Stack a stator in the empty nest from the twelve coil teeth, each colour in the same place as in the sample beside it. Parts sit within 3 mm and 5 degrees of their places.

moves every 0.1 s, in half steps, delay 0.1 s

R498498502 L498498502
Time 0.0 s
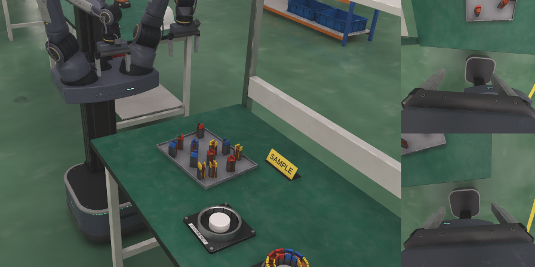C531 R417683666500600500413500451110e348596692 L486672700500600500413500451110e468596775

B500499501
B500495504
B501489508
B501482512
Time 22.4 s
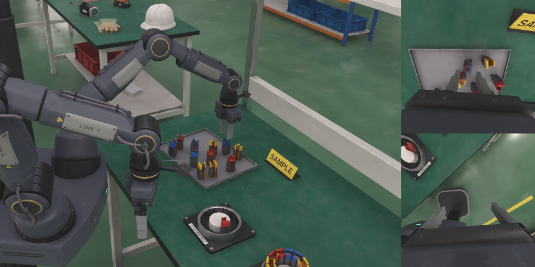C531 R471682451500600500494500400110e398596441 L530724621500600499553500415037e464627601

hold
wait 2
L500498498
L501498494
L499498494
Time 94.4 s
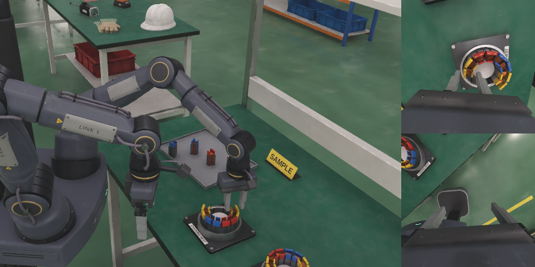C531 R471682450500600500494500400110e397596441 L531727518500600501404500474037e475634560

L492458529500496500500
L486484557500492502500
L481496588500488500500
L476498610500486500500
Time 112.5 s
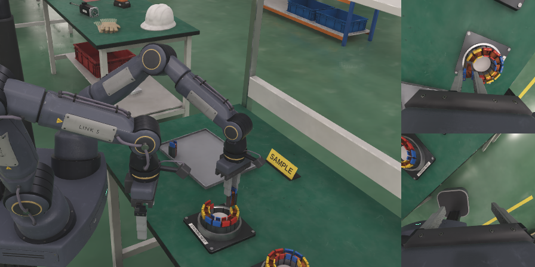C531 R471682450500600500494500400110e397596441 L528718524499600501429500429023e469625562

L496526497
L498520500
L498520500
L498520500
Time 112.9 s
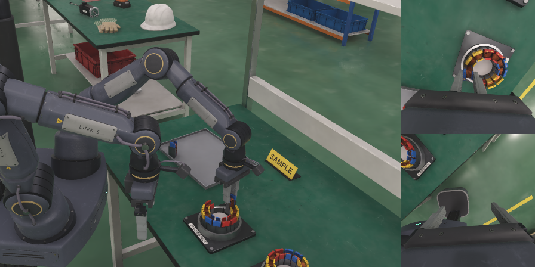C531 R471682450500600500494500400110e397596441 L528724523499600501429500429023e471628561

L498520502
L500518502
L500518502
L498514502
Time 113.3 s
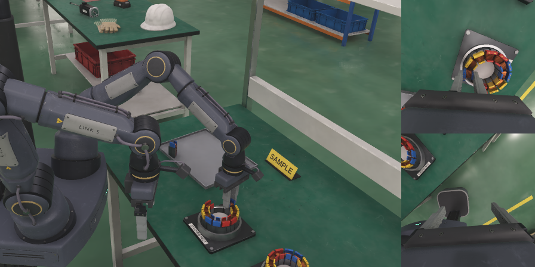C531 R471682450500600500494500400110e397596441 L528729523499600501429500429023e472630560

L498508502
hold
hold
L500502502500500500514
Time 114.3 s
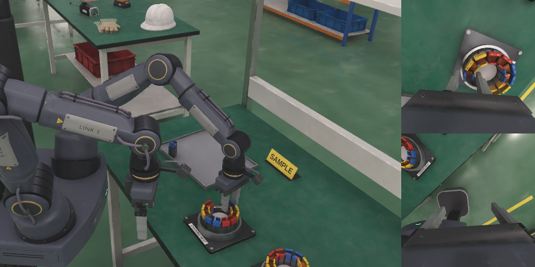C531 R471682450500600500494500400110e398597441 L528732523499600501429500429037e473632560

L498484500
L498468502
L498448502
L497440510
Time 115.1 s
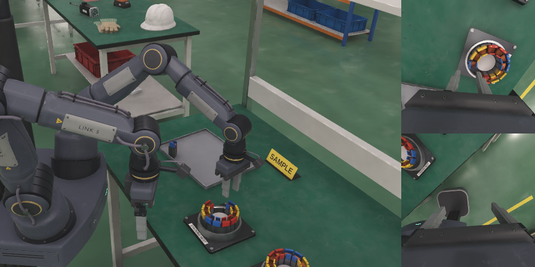C531 R470682450500600500494500400110e397596441 L528720529500600501428500430037e469625565

L508498641498512500500
L507498647500512500500
L507500647500512500500
L508502645500512500500
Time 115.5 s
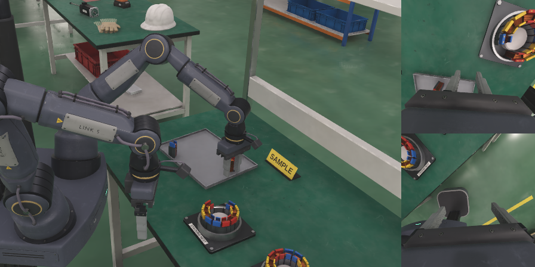C531 R471682451500600500494500400110e397596441 L531720557500600500423500436037e467623582

L507510634500512500500
L505518618500510498500
L505518581500506498500
L502512543500504500500
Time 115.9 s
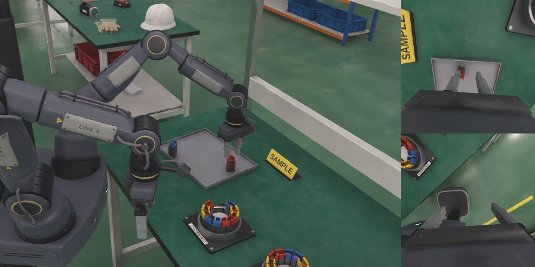C531 R471682451500600500494500400110e397596441 L533723585500600500418500443037e465626595

hold
L497500504
hold
hold
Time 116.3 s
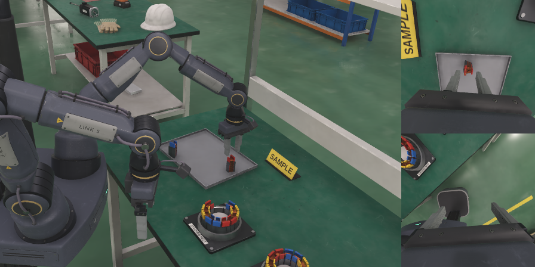C531 R471682451500600500494500400110e397596441 L534724591500600499417499445037e466628598

hold
hold
L498498498
L499498496
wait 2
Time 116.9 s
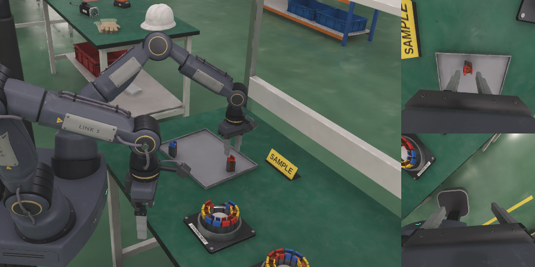C531 R471682451500600500494500400110e397596441 L534724591500600500417500445037e466627598

hold
L498508500
L498518500
L498530502
L498532502
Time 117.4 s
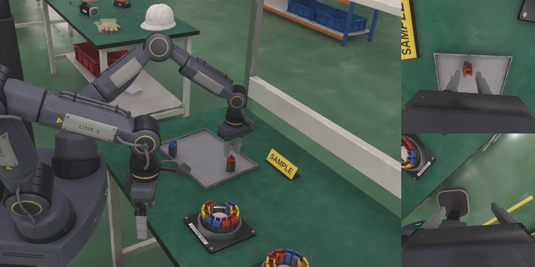C531 R471682451500600500494500400110e397596441 L534727591500600500417500445037e466628598

L498528502
L498520500502500498500
hold
L498502500500500500500
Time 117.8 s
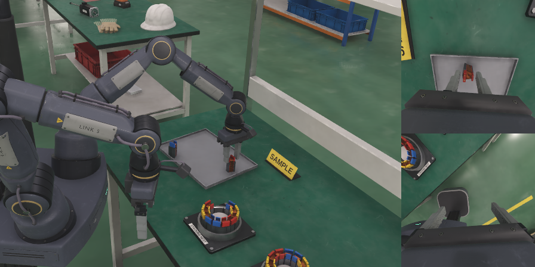C531 R471682451500600500494500400110e397596441 L534733591500600500417500445037e468631598

hold
hold
L498498500500500500463
hold
hold
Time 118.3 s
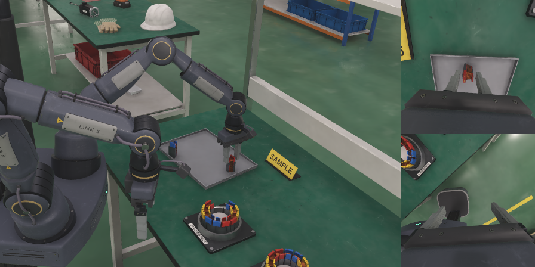C531 R471682451500600500494500400110e397596441 L534733591500600500417500444037e468631598

hold
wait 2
L498496500
L498486500
L498470500
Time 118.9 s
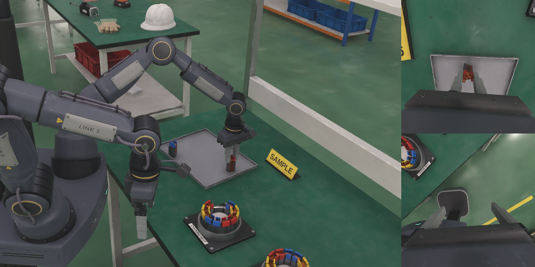C531 R471682451500600500494500400110e397596441 L534733591500600500417500444023e468631598

L499434496
L497404490500494498500
L491402462500480498500
L481422433500464500500
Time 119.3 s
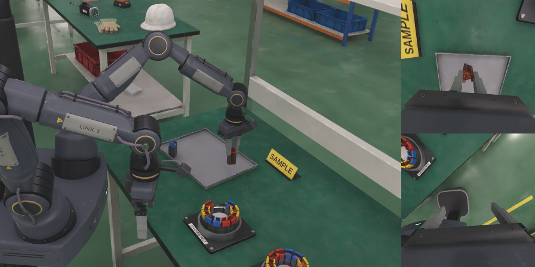C531 R471682451500600500494500400110e397596441 L534721590500600500418500443023e464626597

L476454400500446502500
L473482381500434502500e496474445
L468496368500428500500e499480437
L469498366500426500500
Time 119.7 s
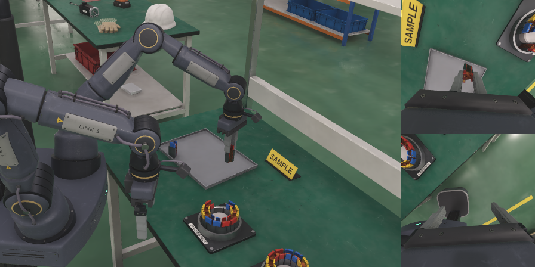C531 R471682451500600500494500400110e398596441 L529711571500600500443500418023e461617587

L468498368498424500500
L468500370498426500500
L469508376500430500500
L473514393500438500500
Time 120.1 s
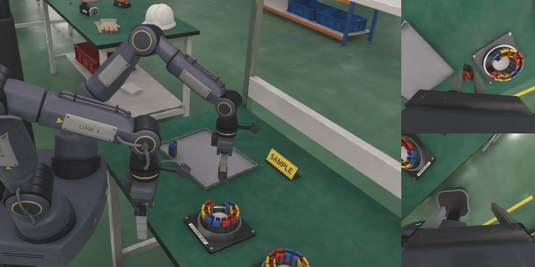C531 R471682451500600500494500400110e397597441 L522711543500600500493500400023e460614572

L480514424500456500500
L489508462498476500500
L496504485
hold
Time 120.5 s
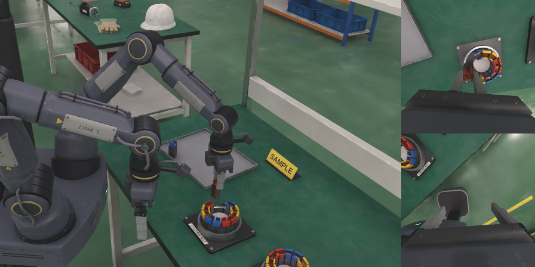C531 R471682450500600500494500400110e397597441 L518714527500600500525500403023e460615560

hold
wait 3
L497496504
hold
L497498504
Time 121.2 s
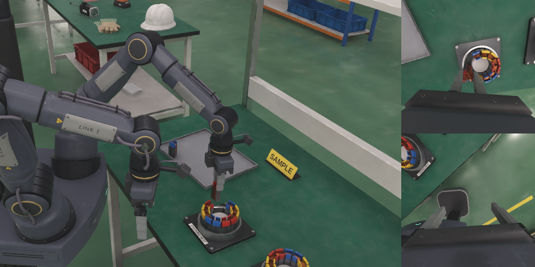C531 R471682450500600500494500400110e397597441 L518714526500600500526500404023e460615560

hold
hold
L498508502
L498518500502500500500
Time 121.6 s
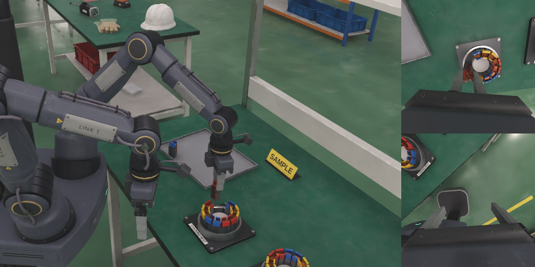C531 R471682450500600500494500400110e397597441 L518714527500600500526500404023e460615560

L498528500
L498532498
L498530498
L497526495
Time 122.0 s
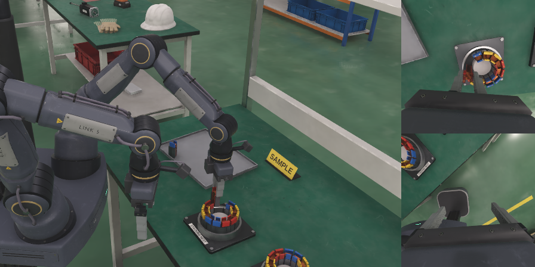C531 R471682450500600500494500400110e397597441 L518721526500600501526501404023e462617559

L496522497
L498520500
L498520502
L498518502
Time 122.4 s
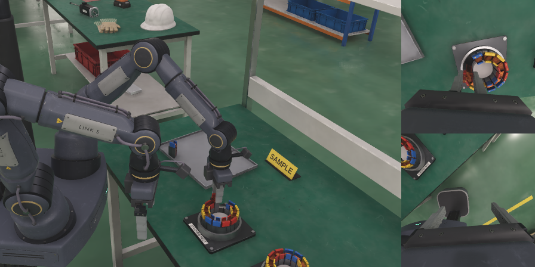C531 R471682450500600500494500400110e397597441 L518726526500600501526501404023e464620557

L498518502
L498518502
L498514502
L500510502
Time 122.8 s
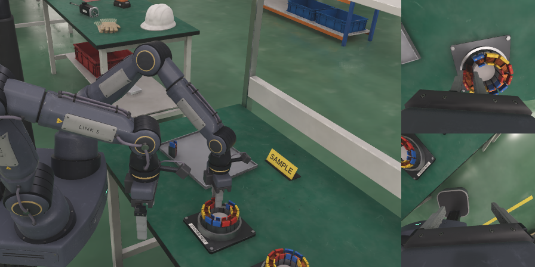C531 R471682450500600500494500400110e397597441 L518731526500600501526501404023e465622556

hold
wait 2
L498502502500500500514
hold
hold
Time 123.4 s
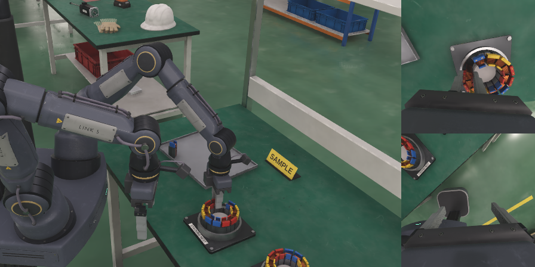C531 R471682450500600500494500400110e398596441 L518731526500600500526501404023e466623556

hold
L498490502
L498476500
L498458502
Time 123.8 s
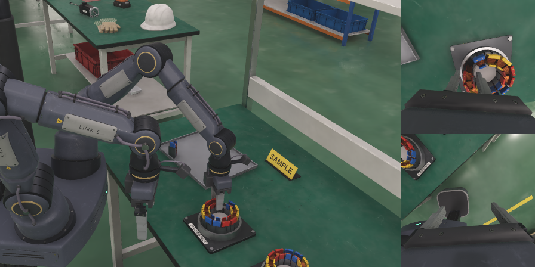C531 R471682450500600500494500400110e398597441 L518731526499600501526501404037e466622556

L498442502500498500500
L492448515500488500500
L483470536500474500500
L470488566500454500500
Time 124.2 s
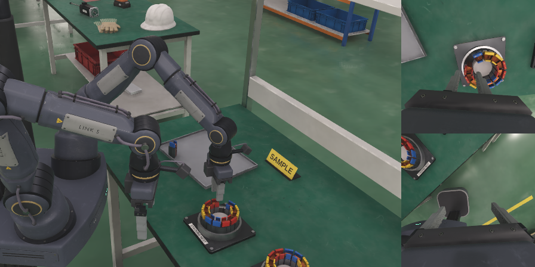C531 R471682450500600500494500400110e397596441 L517722527499600501529501404037e462618558

L459496591500434500500
L451498606500422500500
L448500610500418500500
L448500612500418500500
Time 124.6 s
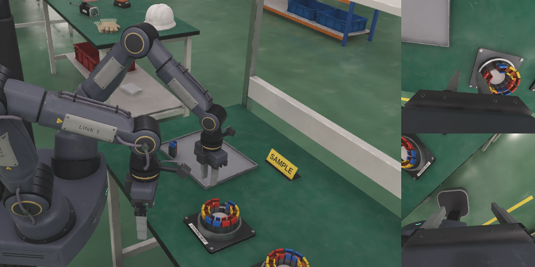C531 R471682450500600500494500400110e398597441 L510720544499600500567500426037e455610565

L448498612500418500500
L447498614500416500500
L447500614502416500500
L448500610502418500500
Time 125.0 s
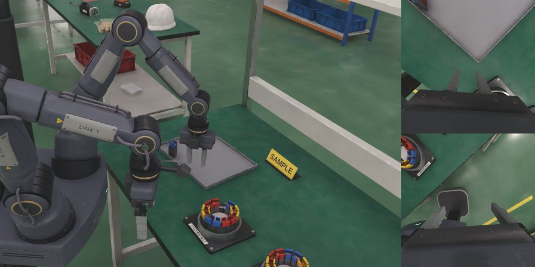C531 R471682451500600500494500400110e398597441 L500720568500600499597500477037e447604573

L448498612500416500500
L448498610500418500500
L448500612502418500500
L451506606502422500500
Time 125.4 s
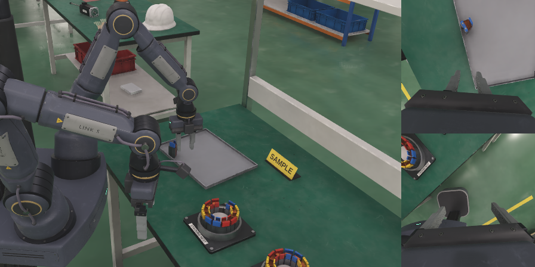C531 R471682451500600500494500400110e398597441 L490720591500600499593500537037e441602580

L451516600500426500500
L463518578500444500500
L477514547502466500500
L489508521502484500500
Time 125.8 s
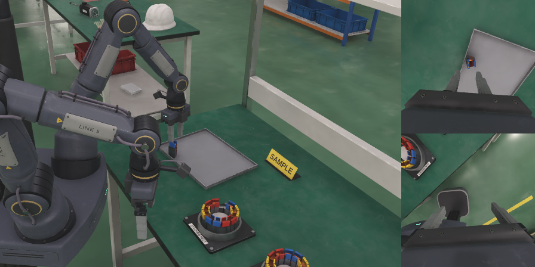C531 R471682451500600500494500400110e398597441 L481723611500600499562500578037e440602586

L497504506500494500500
L498500502
hold
hold
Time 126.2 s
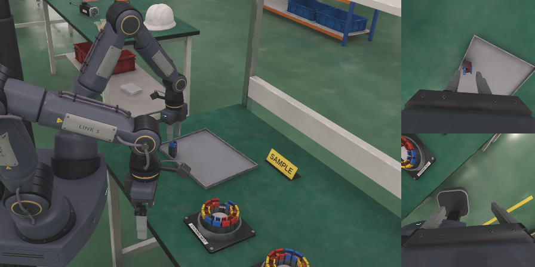C531 R471682451500600500494500400110e398597441 L480724614500600500556500583037e442603586

hold
hold
L500500498
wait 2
L498498498
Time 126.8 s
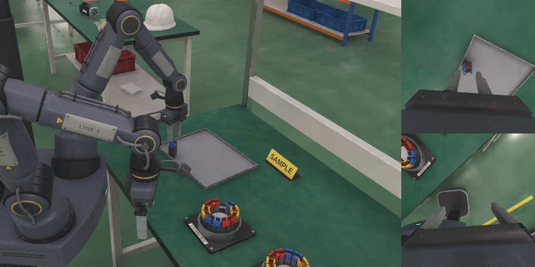C531 R471682451500600500494500400110e398597441 L480724614500600500556500583037e442603586

hold
L498500500
L498508500
L498518500
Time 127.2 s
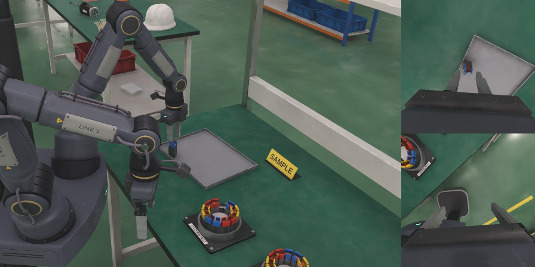C531 R471682451500600500494500400110e398597441 L480725614500600500556500583037e442603586

L496528499
L496534499
L498530500
L498520500
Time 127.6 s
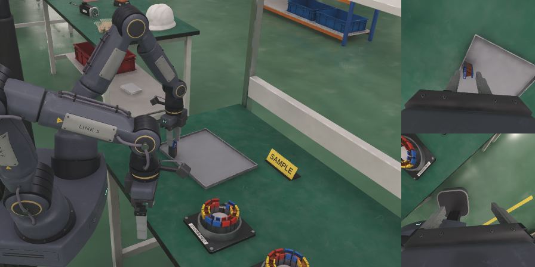C531 R471682451500600500494500400110e398597441 L480731614500600500556500583037e446606587

L498508500
L498502500
hold
hold
L498498500502500500463
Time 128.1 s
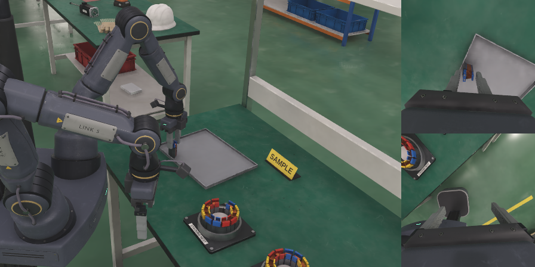C531 R471682451500600500494500400110e398597441 L480733614500600500556500583037e448607588

hold
L498498500500500500500
hold
hold
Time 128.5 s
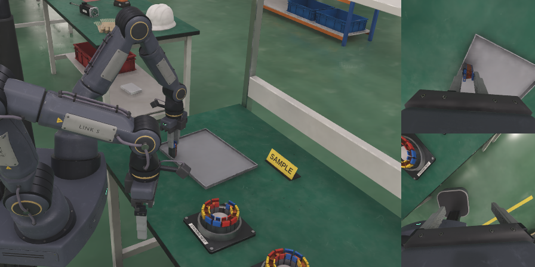C531 R471682451500600500494500400110e398597441 L480733614500600500556500583023e448607587

hold
L498492500
L498482500
L498454500
L501420496500502500500
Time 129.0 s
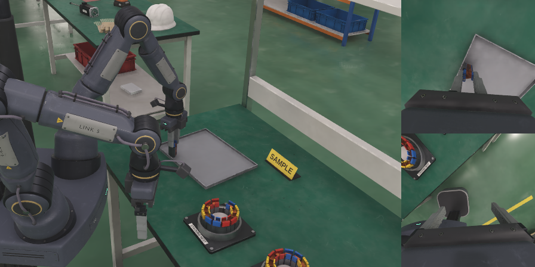C531 R471682451500600500494500400110e398597441 L480731614500600500556500583023e447607587

L506402485500514500500
L515410468500530500500
L528438447500550500500
L536470428500566500500
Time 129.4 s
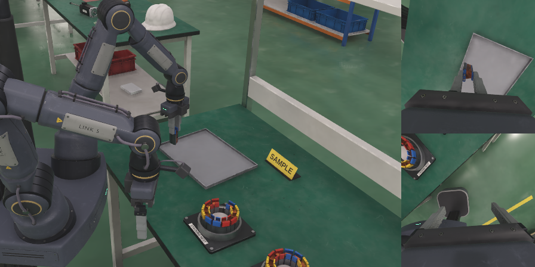C531 R470682451500600500494500400110e398596441 L481714611500600500564500576023e434599584

L542490417500576500500
L542498415500580500500
L543498413500580500500
L545498413500580500500
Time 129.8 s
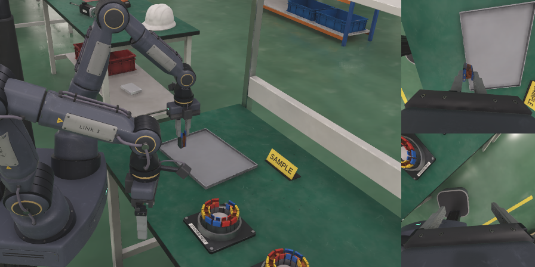C531 R471682451500600500494500400110e398597441 L490711594500600501594500534023e434598581

L544498415498578500500
L544498415498580500500
L542498417498580500500
L542498417500578500500
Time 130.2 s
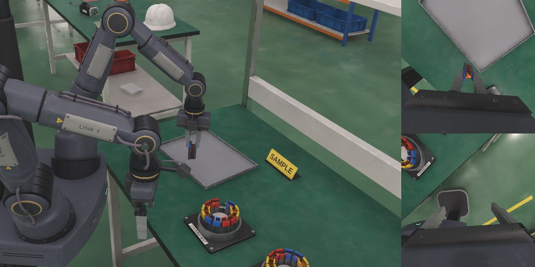C531 R471682451500600500494500400110e398597441 L499711576500600500597500477023e440601577

L543498413500580500500
L543496413498580500500
L542496417498578500500
L544498417498580500500
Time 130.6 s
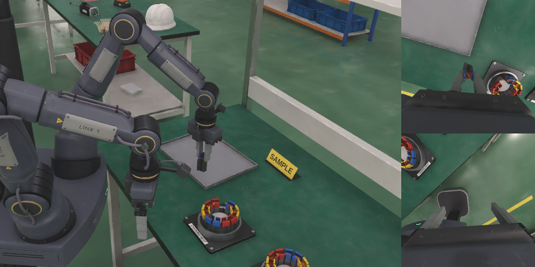C531 R471682450500600500494500400110e398597441 L508711558499600500569501427023e447605572

L544498415500580500500
L542498415500580498500
L540504417498578498500
L537512424498570500500
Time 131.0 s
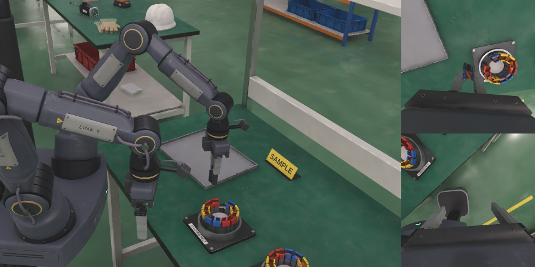C531 R471682451500600500494500400110e397597441 L517711540500600500517501402023e456611566

L530514444500554500500
L519512464500534500500
L508506485500518500500
L500502498
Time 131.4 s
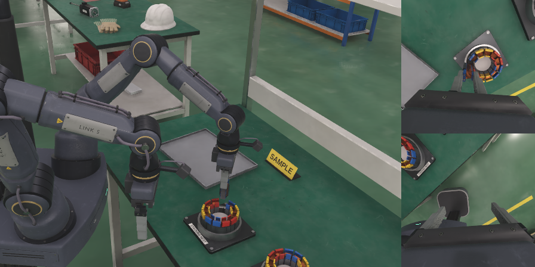C531 R471682450500600500494500400110e397597441 L523714527499600500477500403023e463618561

L498498500498500498500
hold
hold
hold
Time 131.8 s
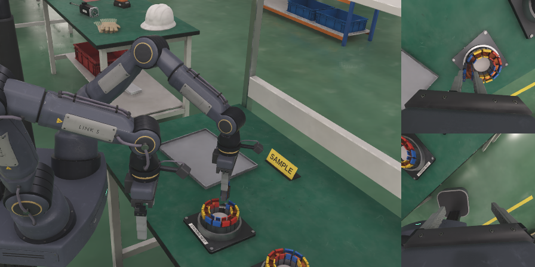C531 R471682450500600500494500400110e397597441 L524714527500600500475500403023e463618561

hold
hold
L497496504
hold
hold
L498498502
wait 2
L498502500
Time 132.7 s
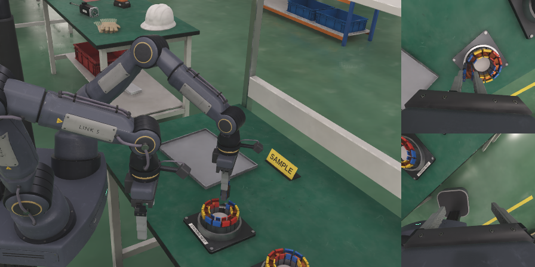C531 R471682450500600500494500400110e397597441 L524714527500600500475500403023e463618561

L498508500502500500500
L498510500
L498508500
L496508499
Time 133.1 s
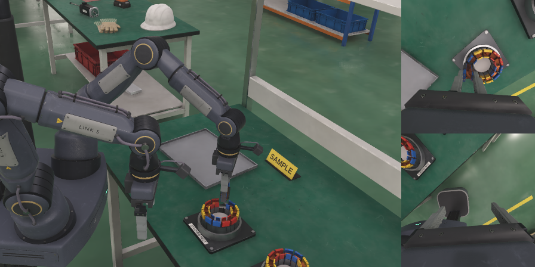C531 R471682450500600500494500400110e397597441 L524716527500600501475501403023e464619560

L496510499502500498500
L498510500
L498508498
L498508500502500500500
